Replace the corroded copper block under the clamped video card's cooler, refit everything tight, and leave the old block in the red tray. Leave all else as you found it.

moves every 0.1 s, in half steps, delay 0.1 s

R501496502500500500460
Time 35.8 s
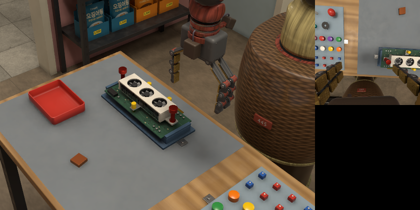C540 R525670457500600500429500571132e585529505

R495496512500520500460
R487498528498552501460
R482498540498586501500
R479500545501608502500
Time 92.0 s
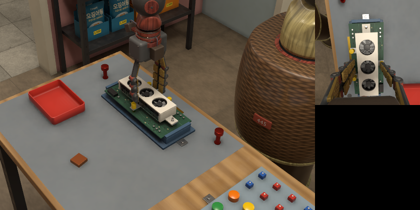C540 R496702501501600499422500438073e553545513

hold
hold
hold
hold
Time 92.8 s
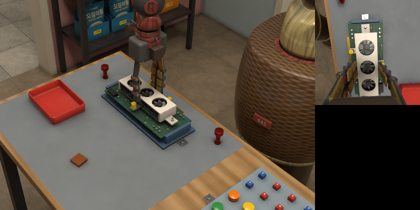C540 R496702501500600499422500438057e553545513

R504484501
R502470499
R502452499
R503440497500502500500
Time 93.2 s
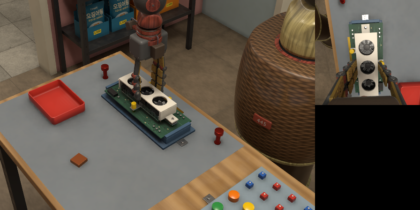C540 R496699501500600500422499437057e555544513

R502444479500518500500
R501456456501538498500
R498476424501556498500
R496488402500566500500
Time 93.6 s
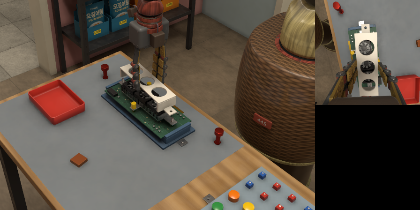C540 R496688495500600501412500452057e561539510

R499496388498568501500
R500496386498570501500
R500496386498570501500
R498496385496570501500
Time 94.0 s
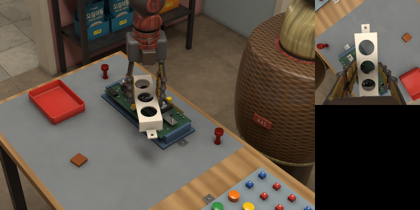C540 R494688473500600501400500498057e559542500

R498498385496570501500
R498502387498570501500
R499514388498570501500
R499528397498568501500
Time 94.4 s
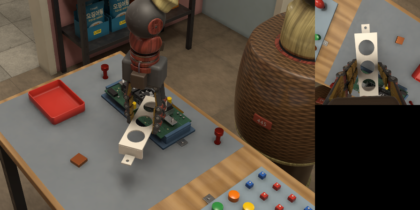C540 R494688450500600501411500545057e556546488

R497548422496562501500
R498564449496552501500
R501578479496532501500
R501578496
